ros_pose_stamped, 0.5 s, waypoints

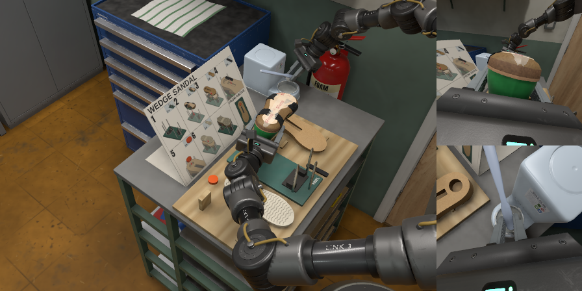R 681 -485 105, 42 33 -85, 81 -55 19, 17. L 581 -74 241, 13 -99 1, -98 -13 -14, 74. Base. Camera 251 726 1096, 36 -56 -74, -85 -53 0
right_pose: {position: {x: 0.6811, y: -0.4849, z: 0.1047}, orientation: {x: -0.836, y: -0.474, z: -0.274, w: 0.039}}
right_gripper: {position: 0.0170}
left_pose: {position: {x: 0.5810, y: -0.0744, z: 0.2405}, orientation: {x: 0.494, y: -0.500, z: 0.565, w: 0.431}}
left_gripper: {position: 0.0740}
base: {forward: 0.0000, left: 0.0000, turn_left: 0.000}

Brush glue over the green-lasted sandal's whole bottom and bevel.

right_pose: {position: {x: 0.6383, y: -0.4435, z: 0.2130}, orientation: {x: -0.848, y: -0.455, z: -0.266, w: 0.058}}
right_gripper: {position: 0.0001}
left_pose: {position: {x: 0.5798, y: -0.0743, z: 0.2423}, orientation: {x: 0.492, y: -0.498, z: 0.568, w: 0.432}}
left_gripper: {position: 0.0650}
